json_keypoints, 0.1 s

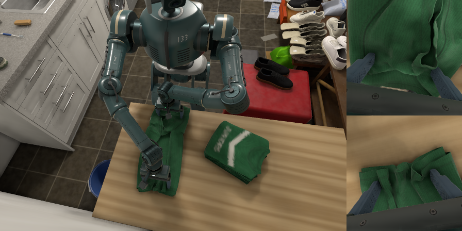R 621 20 838, 30 1 -95, 1 -100 -1, 94. L 277 10 837, 1 -1 -100, 2 -100 1, 108. Base. Camera 759 190 1738, -46 -16 -87, -19 98 -8
{"right": {"points": [584.8, 18.9, 952.9, 620.1, 76.8, 838.7, 620.9, -37.1, 838.0]}, "left": {"points": [276.0, 10.3, 957.3, 278.5, -54.2, 837.7, 275.9, 73.3, 836.9]}, "base": [0.0, 0.0, 0.000]}

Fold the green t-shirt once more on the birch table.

{"right": {"points": [584.8, 21.4, 948.9, 620.1, 81.9, 834.8, 620.9, -36.9, 833.9]}, "left": {"points": [276.3, 10.5, 956.5, 278.7, -54.2, 837.0, 276.1, 73.3, 836.0]}, "base": [-0.1, 0.0, 0.000]}
